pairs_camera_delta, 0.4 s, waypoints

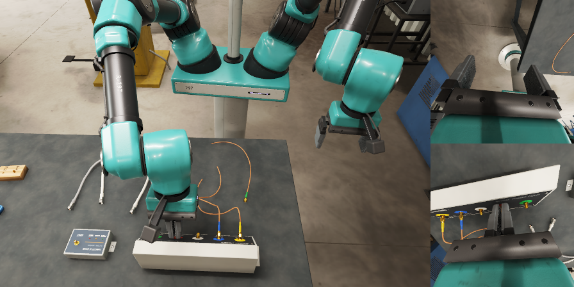R -84 181 578, 0 86 51, -100 -3 4, 3. L 305 -5 654, 1 67 74, -99 -10 10, 94. Camera 633, -1 -67 -74

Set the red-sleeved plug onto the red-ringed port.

R: position x=+0 y=+1 z=+1 grip=+17
